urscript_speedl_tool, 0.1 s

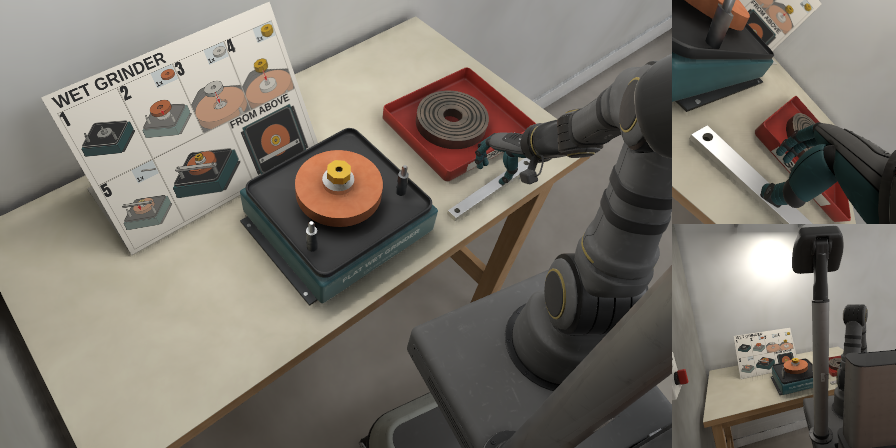R 308 825 715, -3 100 2, -59 -3 80, 38, tips 12 14 104, 20 65 105, 5 64 105. Base. Camera 881, 1 81 58, 100 -2 0

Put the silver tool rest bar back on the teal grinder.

speedl(in_tool([-0.013, -0.018, 0.021, 0.00, 0.00, 0.00]), a=5)
rq_move(135)
set_thumb([0.000, 0.000, 0.000])
set_index([0.000, 0.000, 0.000])
set_middle([0.000, 0.000, 0.000])
set_base([0.000, 0.000, 0.00])
